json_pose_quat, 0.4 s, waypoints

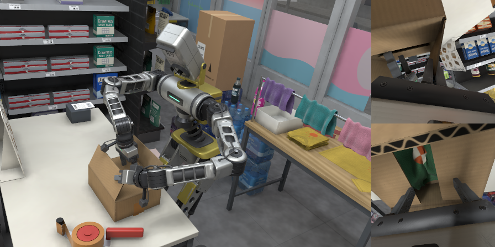R 406 107 112, -17 6 -98, -4 -100 -6, 89. L 517 208 171, 18 -86 -48, 90 -6 44, 3. Base. Camera 1046 1094 956, -61 -65 -46, -77 63 12
{"right": {"position": [0.406, 0.107, 0.112], "rotation": [0.030, -0.996, 0.016, 0.086], "gripper": 0.089}, "left": {"position": [0.517, 0.208, 0.171], "rotation": [0.466, 0.697, 0.504, -0.208], "gripper": 0.003}, "base": [0.000, 0.000, 0.000]}

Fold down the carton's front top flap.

{"right": {"position": [0.406, 0.110, 0.112], "rotation": [0.036, -0.996, 0.013, 0.086], "gripper": 0.090}, "left": {"position": [0.501, 0.204, 0.157], "rotation": [0.545, 0.712, 0.431, -0.101], "gripper": 0.000}, "base": [0.000, 0.000, -0.001]}
